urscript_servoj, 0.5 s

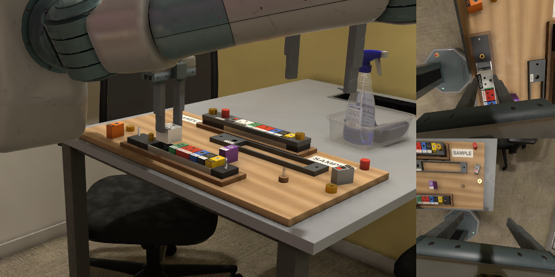R joints 113 59 -92 120 -70 99 -117, 483 -310 289, 0 0 -100, 0 -100 0, 128. L joints 88 35 -92 129 87 -89 10, 450 122 101, 0 0 -100, 99 11 0, 44. Torso joints 620. Camera -299 -988 497, 59 75 -30, 79 -61 2
servoj([1.9806, 1.0237, -1.6070, 2.0948, -1.2286, 1.7334, -2.0457]) # right
rq_move(0) # right
servoj([1.5296, 0.6165, -1.5987, 2.2559, 1.5128, -1.5531, 0.1820]) # left
rq_move(168) # left
set_torso([0.620])

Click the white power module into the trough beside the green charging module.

servoj([1.4958, 0.6151, -1.6197, 2.2510, 1.4662, -1.5390, 0.1807]) # left
rq_move(188) # left
